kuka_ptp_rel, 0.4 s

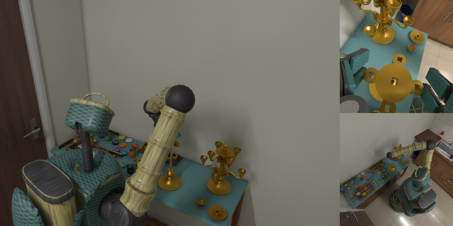R joints 154 7 50 114 -55 -86 143, 574 -31 305, 19 -58 -79, -95 -31 0, 96. Torso joints 518. Camera -462 -869 1174, 68 57 -46, 66 -75 4

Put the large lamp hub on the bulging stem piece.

PTP_REL {A1 -1.13, A2 -0.93, A3 -0.73, A4 1.13, A5 -0.97, A6 1.82, A7 1.67}
GRIP(85.9)
